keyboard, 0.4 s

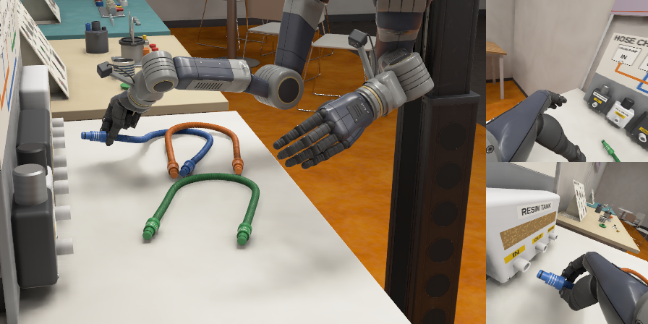R -297 543 1642, -39 92 -4, -30 -9 95, 3, tips 16 36 123, 24 57 126, 7 51 127, -10 43 56, -22 42 51. L 78 403 1211, -82 56 14, 25 13 96, 96, tips 15 12 123, 21 -106 124, 4 -106 125, -13 -107 122, -28 -104 102. Base. Camera 609, 0 34 94, 100 0 0

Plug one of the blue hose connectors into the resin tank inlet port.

R> a21 f6 s5 i1 e1 l2 x3 thumb 0 -3 3 middle 1 2 1 little 0 1 -1
